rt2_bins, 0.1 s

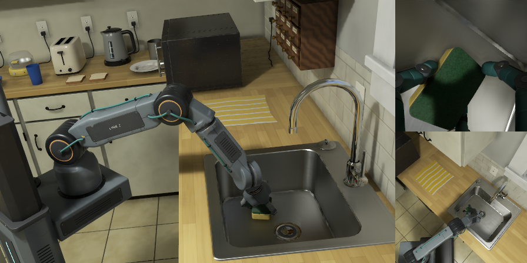R 491 -454 771, 53 14 -84, 63 -73 27, 68, tips 0 -43 147, 34 20 147, -37 22 147. Camera -468 -1143 1693, 62 64 -46, 68 -73 -10

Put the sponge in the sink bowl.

0 128 128 141 128 128 126 86 128 126 128 128 128 128 127 128 128
